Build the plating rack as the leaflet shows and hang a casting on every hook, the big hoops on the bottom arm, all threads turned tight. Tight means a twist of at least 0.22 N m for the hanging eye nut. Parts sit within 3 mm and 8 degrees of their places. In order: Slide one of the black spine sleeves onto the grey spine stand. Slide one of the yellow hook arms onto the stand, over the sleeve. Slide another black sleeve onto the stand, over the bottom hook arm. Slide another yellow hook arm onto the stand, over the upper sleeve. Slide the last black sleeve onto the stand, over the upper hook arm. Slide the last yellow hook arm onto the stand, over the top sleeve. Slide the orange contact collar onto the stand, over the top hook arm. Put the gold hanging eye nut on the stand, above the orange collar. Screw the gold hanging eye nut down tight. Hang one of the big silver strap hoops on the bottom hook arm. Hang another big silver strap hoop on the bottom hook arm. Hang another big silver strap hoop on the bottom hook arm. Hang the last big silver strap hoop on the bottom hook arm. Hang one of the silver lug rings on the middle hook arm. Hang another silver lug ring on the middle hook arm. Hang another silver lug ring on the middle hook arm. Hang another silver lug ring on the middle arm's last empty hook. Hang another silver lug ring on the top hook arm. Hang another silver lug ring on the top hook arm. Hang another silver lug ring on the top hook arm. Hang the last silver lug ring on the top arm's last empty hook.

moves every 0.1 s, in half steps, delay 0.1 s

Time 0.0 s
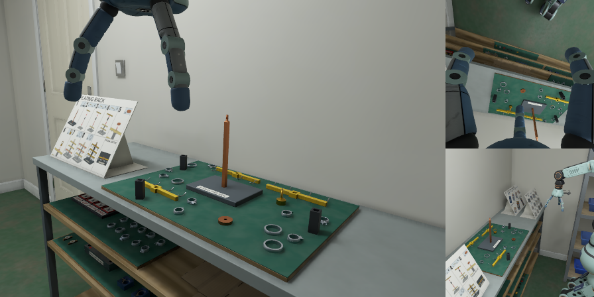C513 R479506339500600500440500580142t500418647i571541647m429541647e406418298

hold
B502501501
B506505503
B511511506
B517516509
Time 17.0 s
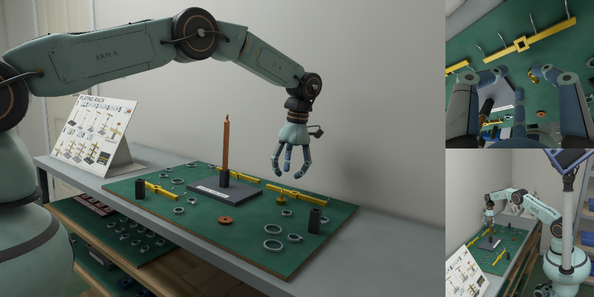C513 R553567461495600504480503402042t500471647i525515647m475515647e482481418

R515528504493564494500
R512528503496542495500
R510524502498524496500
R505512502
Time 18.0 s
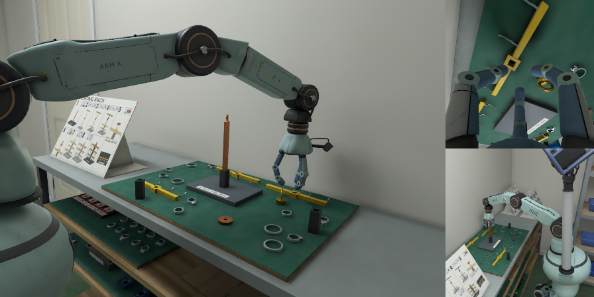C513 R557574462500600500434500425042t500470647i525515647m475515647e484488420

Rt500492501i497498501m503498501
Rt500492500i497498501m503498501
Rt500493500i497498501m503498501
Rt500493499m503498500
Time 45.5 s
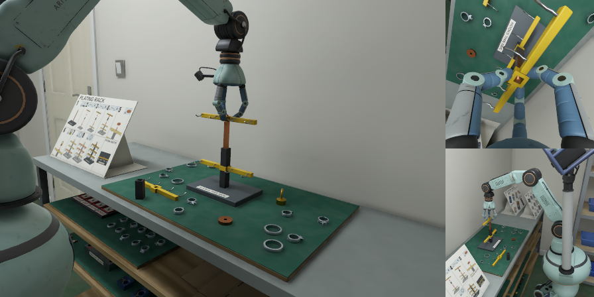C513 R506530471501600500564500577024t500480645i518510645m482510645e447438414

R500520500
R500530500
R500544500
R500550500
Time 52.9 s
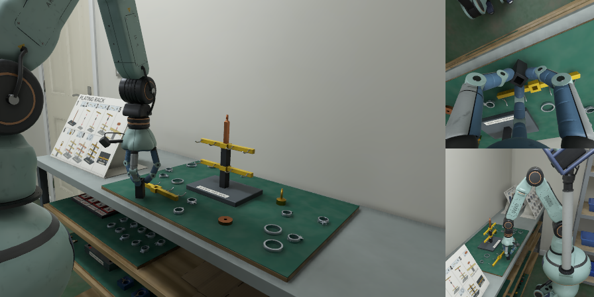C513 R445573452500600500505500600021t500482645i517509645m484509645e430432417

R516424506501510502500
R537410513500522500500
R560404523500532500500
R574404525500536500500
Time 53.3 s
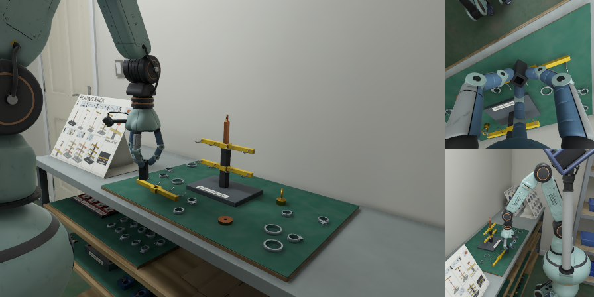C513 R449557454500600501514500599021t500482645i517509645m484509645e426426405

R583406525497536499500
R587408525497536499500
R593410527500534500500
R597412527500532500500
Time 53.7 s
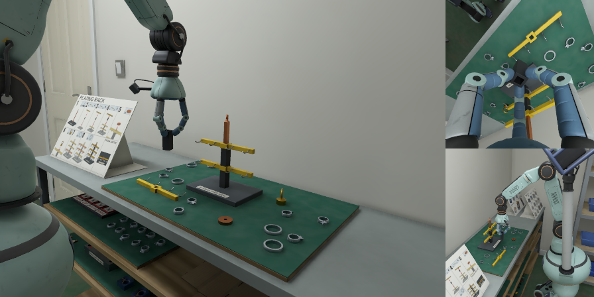C513 R469533460500600500543500590021t500482645i517509645m484509645e427424400

R597418527499528498500
R599426526499522498500
R600434528499516498500
R591452528499512498500
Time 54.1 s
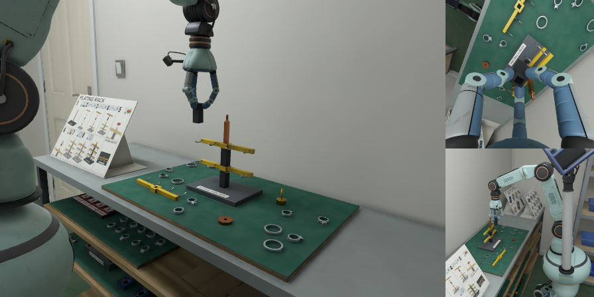C513 R487517464500600500558500581021t500482645i517509645m484509645e433427403

R576474524499508498500
R555490518500506500500
R533502513t500508497i486495494m514494494
R514504507
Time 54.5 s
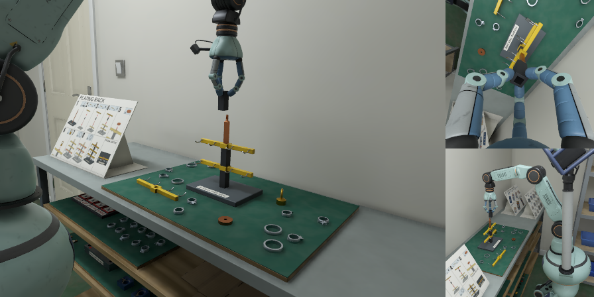C513 R504510469499600500564501577021t500482645i517509645m484509645e442433410

R504502503
R500500500
R500500500499500498500
hold
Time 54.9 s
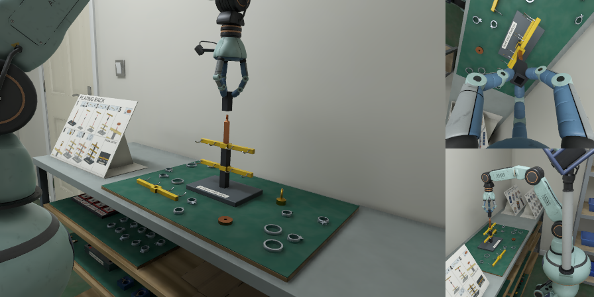C513 R506510470500600500564500577021t500482645i517509646m484509646e444434411

hold
R503510501498498501500
R507518501495498504500
R505522502m515494493
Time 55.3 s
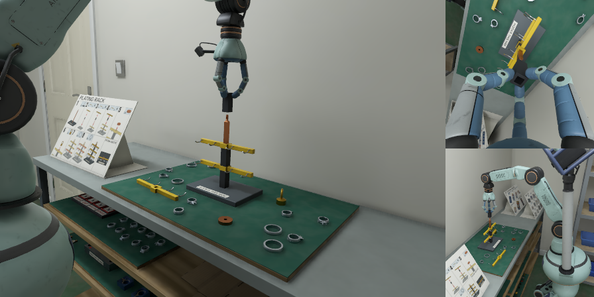C513 R506512470499600498564502577021t500482645i517509646m484509646e445436412

R503524501498500501500
R499524498
R497524499
R500526500
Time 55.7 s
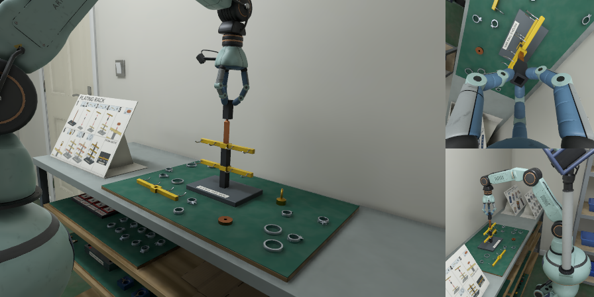C513 R506517470498600497563503577021t500482645i517510646m484509646e446437413

R501524502
R500524500
R500526500
R500536500
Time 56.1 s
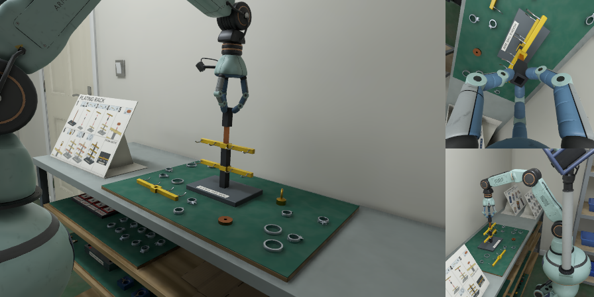C513 R506524470498600497563503577021t500482645i517510646m484509646e447438414

R500548500t500507497i485494493m515494492
R500550500
R500542500
R502528499
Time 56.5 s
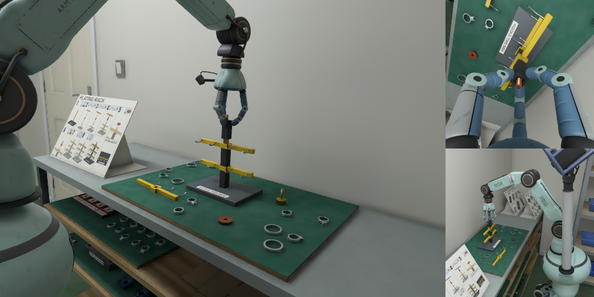C513 R506534470498600497563503577021t500482645i517509646m484509646e449440416

R502516499
R500508500
hold
hold
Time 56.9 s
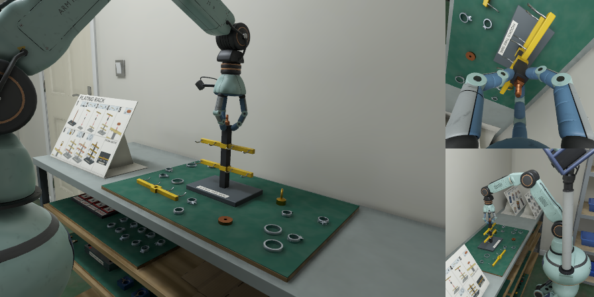C513 R506535470498600497563503577021t500482645i517509646m484509645e449440416

Rt500504499i492497497m508497497
Rt500501500i499500500m501500500
Rt500498500i502501500m498501500
Rt500496500i503502500m497502500
Rt500491500i506504500m493505500
Rt500492501i507505501m492505501
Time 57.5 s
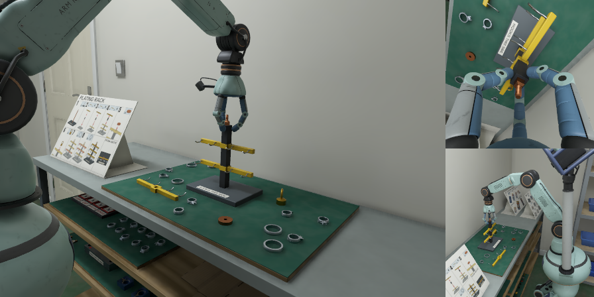C513 R506536470498600497563503577030t500477646i520511646m481511646e449440416

Rt500494501i505503501m494503501
hold
R500492500
R501480502
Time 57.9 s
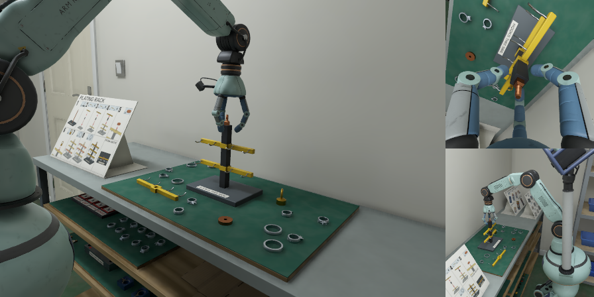C513 R506536470498600497563503577041t500472647i525514647m475514647e449440416

R500458500
R500434500
R488426494500496500500
R468436489500492500500
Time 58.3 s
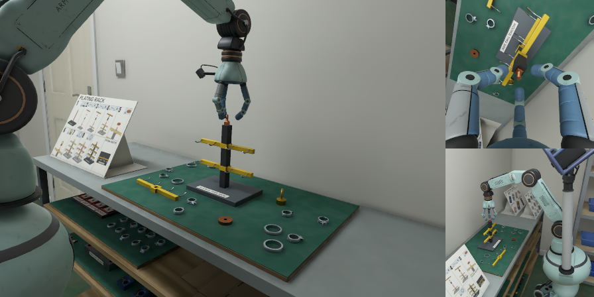C513 R506525470499600497563503577041t500472647i525514647m475514647e447438415

R445462482500480500500
R423494479501460502500
R409528481501448502500
R402558485503446501500
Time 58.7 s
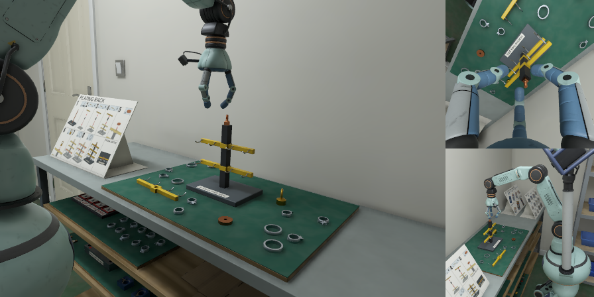C513 R493519467499600498545502590041t500472647i525514647m475514647e438431408

R403580487503448501500
R409592490501450502500
R417598493501454502500
R423604497503456501500
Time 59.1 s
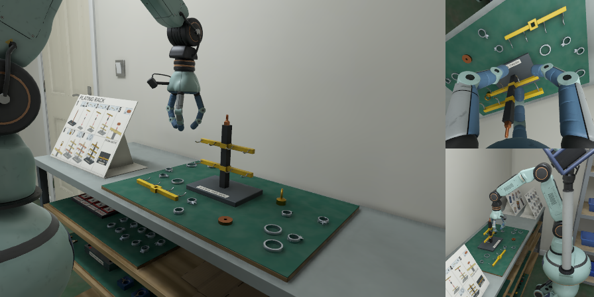C513 R472537464500600499507501600041t500472647i525514647m475514647e431427405

R431606500503458501500
R441606502501464502500
R452598505500472500500
R466584507502482499500
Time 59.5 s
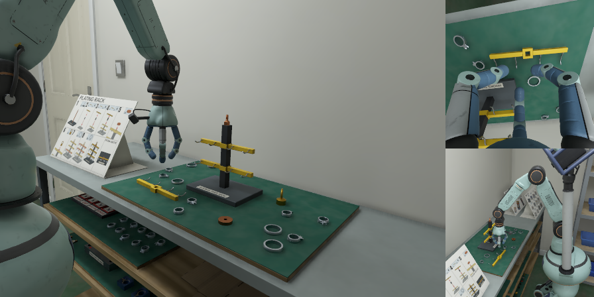C513 R457561464499600499477501597041t500471647i525514647m475514647e432431413

R479566508503490501500
R492540506
R497522504500498500500
hold
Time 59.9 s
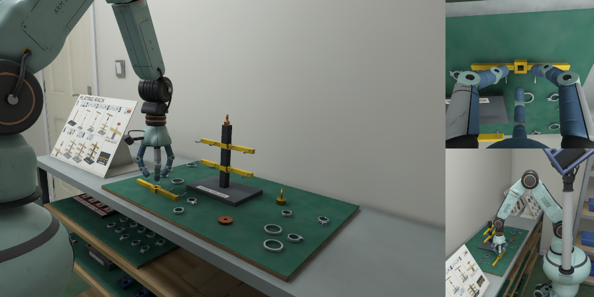C513 R453573466499600500470500596041t500471647i525514647m475514647e434437423

R500502500
R500500500
hold
R500508500t500493500i506504500m494504500
R499522503
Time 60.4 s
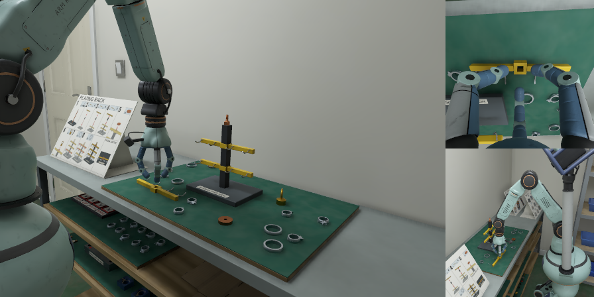C513 R453574466500600500470500595041t500471647i525514647m475514647e434438424

R500532504t500494500
R501538502502502499500
R500534500
R499522498
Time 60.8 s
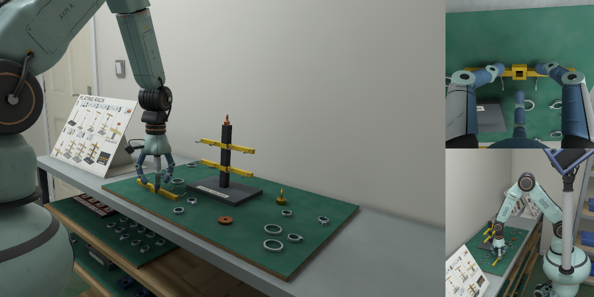C513 R453581467500600500471500596055t500464647i531518647m469518647e436442428

R500512500
hold
hold
hold
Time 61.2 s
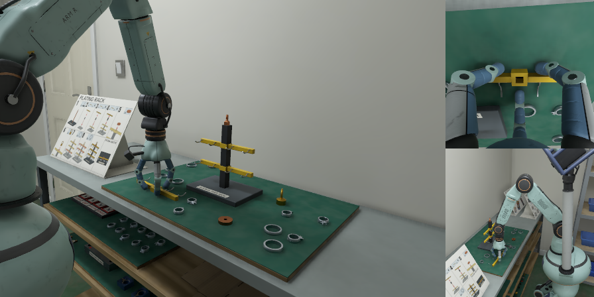C513 R453584466500600501471499596056t500464647i531518647m469518647e437444430

Rt500512500i489494500m510494500
hold
Rt500512500i489494500m511494500
Rt500512500i489493500m511494500
Rt500501499i496498499m504498499
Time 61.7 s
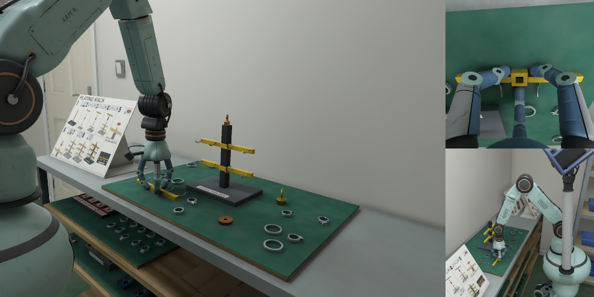C513 R453584466500600501471499596033t500476647i522513647m479512647e437444430

Rt500509495i487493493m511494494
Rt500518489i476486484m522487485
Rt500519490
R500492500t500516492i480488488m519489488
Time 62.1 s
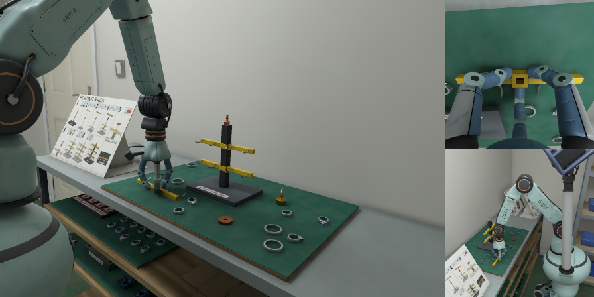C513 R453584466500600501471499596026t500479646i518511646m483510646e437444430

R500478500
R501458502500506500500
R503436507500516500500
R510416515500536500500t500518491i478486485m522488486
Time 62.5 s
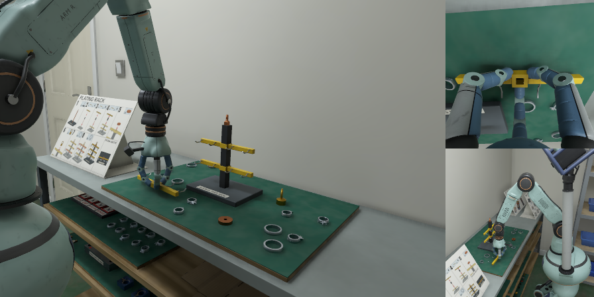C513 R453579467500600501473499596025t500479645i518511646m483510645e436441427

R517408521498560501500t500520490i475484483m524486484
R523404525498578501500t500523488i472483480m527485481
R526404523500584500500
R533404522500588500500
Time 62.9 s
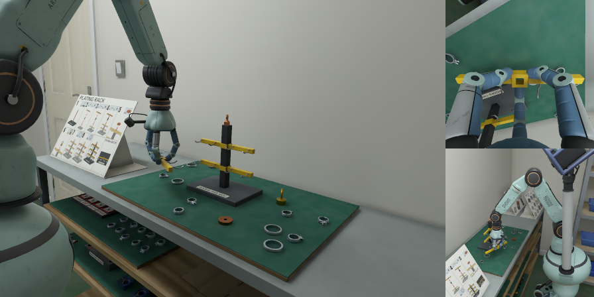C513 R457560471500600500514500599025t500479645i518510645m483509645e432433417

R538406520500588500500
R544410517499588498500
R549410514499590498500
R554418512500590500500
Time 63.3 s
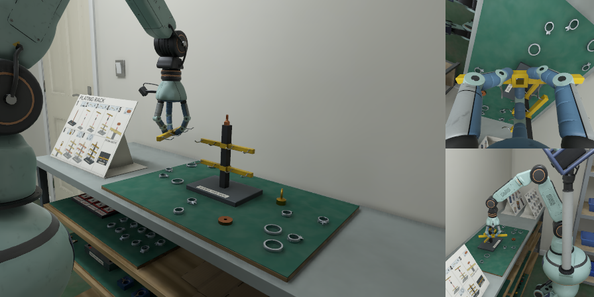C513 R465539475501600500573499569024t500480645i518511645m483510645e430429411

R557428508500590500500
R559438503500592500500
R562446499500592500500
R564458496499592498500
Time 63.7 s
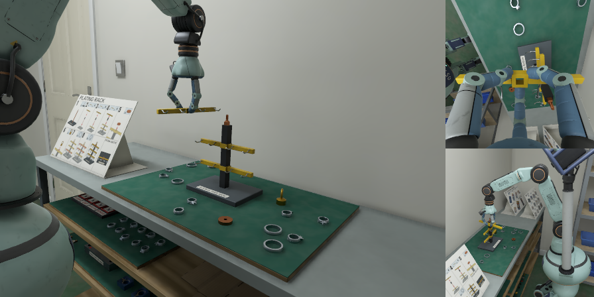C513 R479521477500600500600500497024t500480645i518511645m483510645e433429409

R565470491499592498500
R566480489500592500500
R564490485500590500500
R561504484499580498500
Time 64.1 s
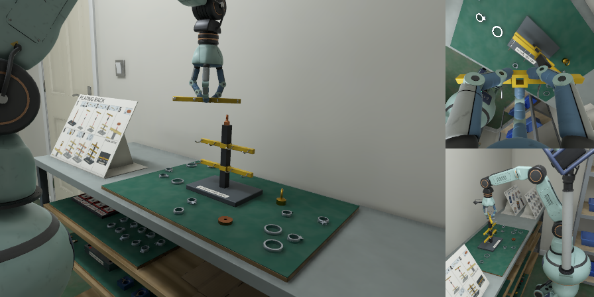C513 R492515475500600500580500439024t500480645i518511645m483510645e437431410

R557514484499566498500
R544520486499546498500
R528520489499526498500i473482480m526484481
R514512493
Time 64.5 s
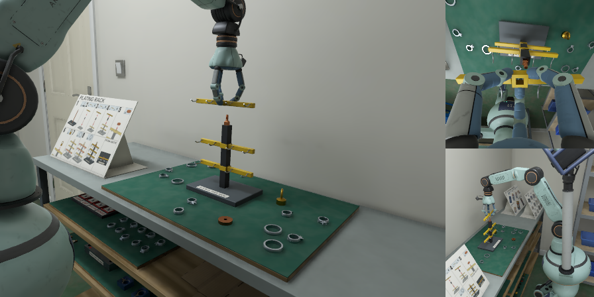C513 R504518471500600499540499408024t500480645i518511645m483510645e444435412

R505506497500502500500
hold
hold
hold
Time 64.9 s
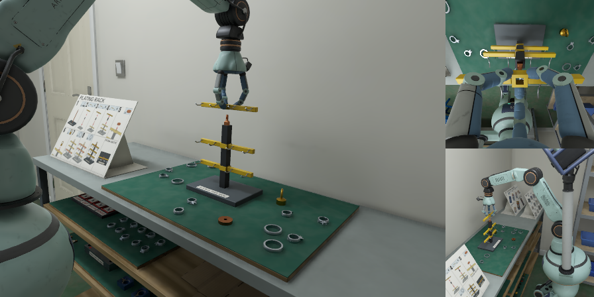C513 R506520471500600499536499407024t500480645i518510645m483509645e445436413

R500508500502500499500
R502520499504500500500
R502524499
R502524499
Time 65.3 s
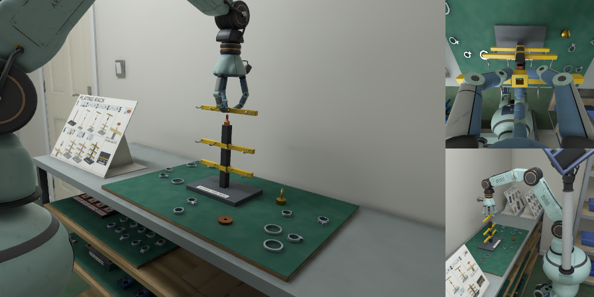C513 R506522471500600501536501407024t500480645i518510645m483509645e445436412

R500524500
R500522500
R500520500
R500518500
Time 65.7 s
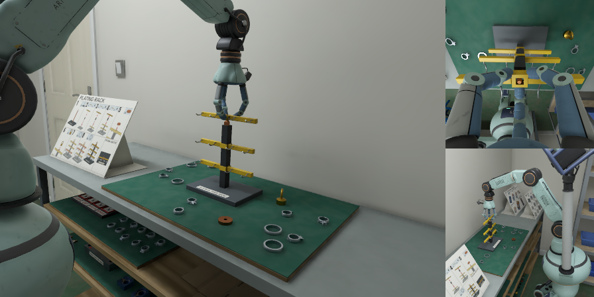C513 R506528471500600501536501407024t500480645i518510645m483509645e447437413

R498516501
R501514502
hold
hold
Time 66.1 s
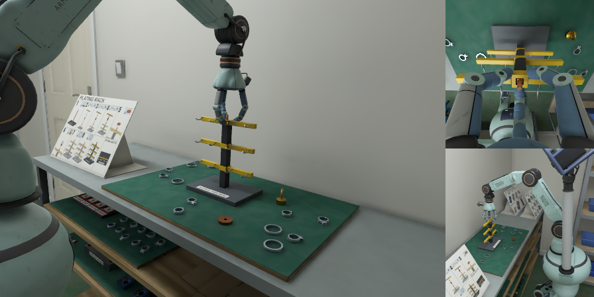C513 R506531471500600501536501407024t500480645i518510645m483509645e447438414

hold
R501500502t500517492i482486489m517489490
Rt500501501i493493498m506496499
Rt500471507i518508506m482510506
Rt500453505i540522505m460524505
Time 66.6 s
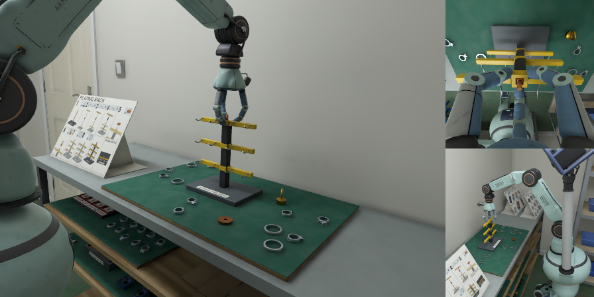C513 R506531471500600501536501407027t500477647i518511646m482509646e447438414

R500502500t500447499i543526502m457526502
Ri533521496m467520497
Rt500483496i521513495m479513495
R500500500t500493498i512507496
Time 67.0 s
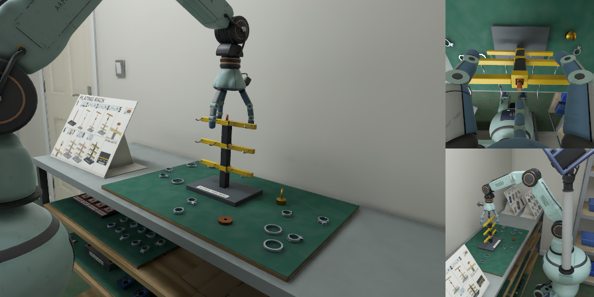C513 R506531471500600501536501407131t500422648i562536649m438535649e447438414

Rt500496498
hold
R500492500t500513500i491494500m509494500
R500480500t500514500i490494500
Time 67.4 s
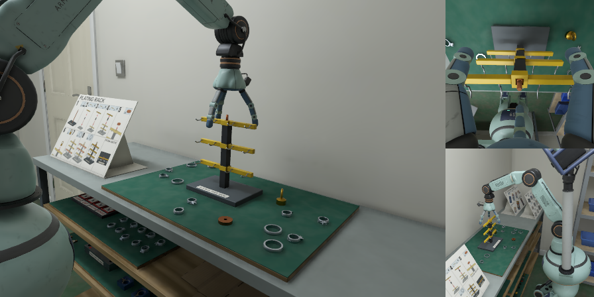C513 R506531471500600501536501407142t500420647i568539647m432539647e447438414

R499458498t500512500i491495500m508495499
R499434498t500507499i491495499m508496499
R494430483500502500500t500505500i491495500m509495500
R486450460500504500500t500505500i490495500m510495500
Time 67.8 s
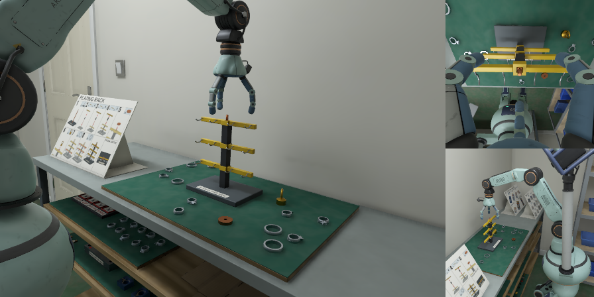C513 R506520470500600501536501407116t500434647i557533647m443533647e445436412

R482478433500506500500t500506500i490494500m510494500
R482510411500508500500t500507500i490494500m509495500
R488544400498510501500t500508500i490494500m510494500
R495570401498514501500t500508500i490494497m510494498
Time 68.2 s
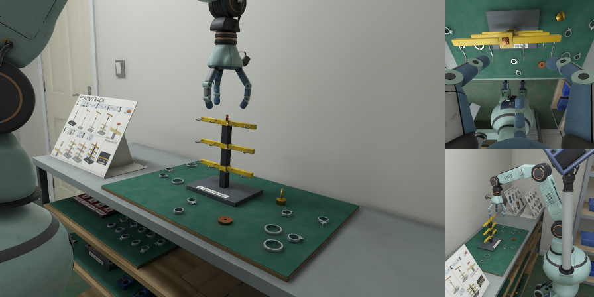C513 R502518454501600502531501405093t500442647i545526647m454526647e438428403

R501588409498514501500t500508500i490494493m510494494
R504598416498514501500t500508500i490494489m510494490
R509606425497514499500t500509499i490495489m510494488
R512612432499514498500t500512493i496498494m504498494
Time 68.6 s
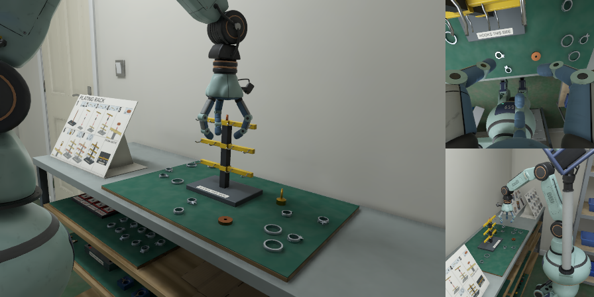C513 R503541432500600501519501402061t500453647i530517636m470517637e441428398

R513616439499512498500t500512489i497498496m504498495
R513616449499510498500t500512488
R511608464500508500500t500510497i494496497m507496496
R509590478500506500500t500498502i499500500m501500500
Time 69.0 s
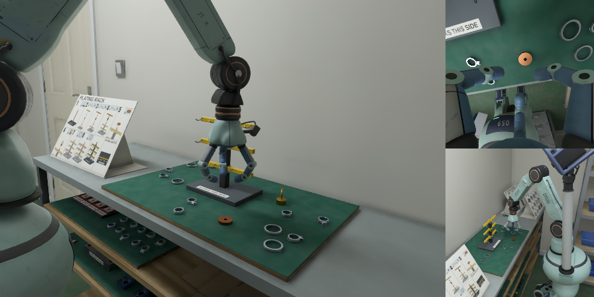C513 R505566421500600501511501401045t500469635i526515632m474515632e454436401

R507572486499504498500t500499499
R504544494t500501496i499500500m500499500
R500522500t500507497i492495496m508495496
R500508500t500501498i501500500m499500500
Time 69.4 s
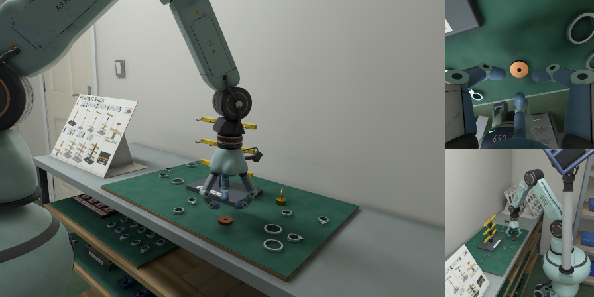C513 R506577419500600500509500400043t500469634i525515632m475514632e461441403

R500502500
hold
Ri503502501m497502501
R500508500
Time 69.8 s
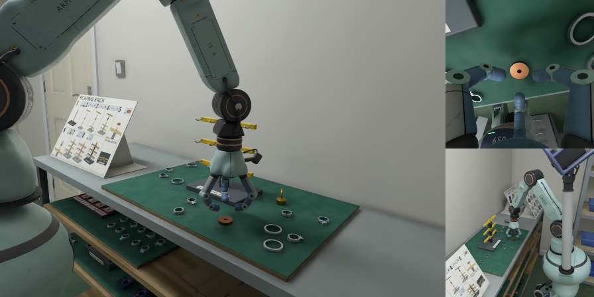C513 R506578419500600500509500400045t500469633i526515632m474515632e462442403

R498522501
R498534501
R499538498
R499534498
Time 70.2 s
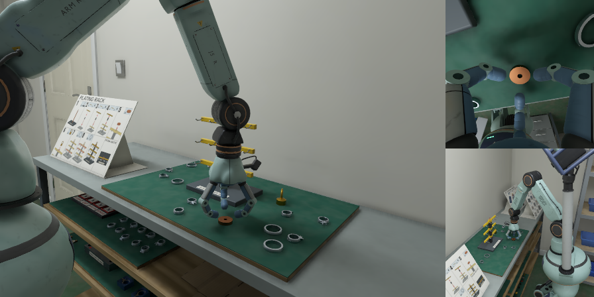C513 R506583419500600500509500400046t500469633i527516632m473515633e464445404

R500524500
R500514500
hold
hold
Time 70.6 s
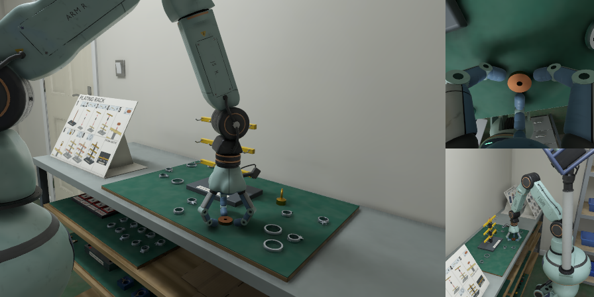C513 R506588419500600500509500400046t500469633i527515632m473515632e467448406

Rt500510500i490494500m510494500
hold
Rt500506500
Rt500498500i499500500m501500500
Rt500505496i492495494m508495494
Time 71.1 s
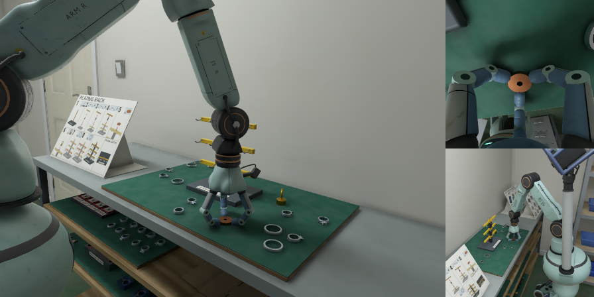C513 R506588419501600500509500400032t500476633i521512633m479512633e467448406

Rt500512492i484491488m516491488
Rt500516490i479488484m521488484
Ri480489486m520489486
R500492500
